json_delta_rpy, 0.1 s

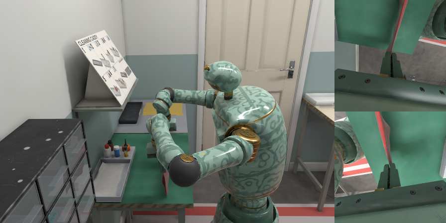R 422 -45 144, -7 -2 -100, 100 0 -7, 2. L 428 181 143, -7 -2 -100, -100 0 7, 2. Base. Camera 362 1092 788, 4 -92 -39, -100 -4 -3

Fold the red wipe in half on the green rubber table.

{"right": {"position": {"x": 13.1, "y": 0.7, "z": -13.9}, "grip": 0.00}, "left": {"position": {"x": 13.4, "y": 1.4, "z": -13.9}, "grip": 0.00}}
